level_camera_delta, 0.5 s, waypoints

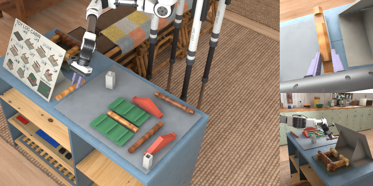R -277 1286 1361, -30 87 -39, -78 1 63, 25. Base. Camera 1360, 3 70 71, 100 -5 0

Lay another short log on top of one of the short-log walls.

R574471600500500500475 B500500500
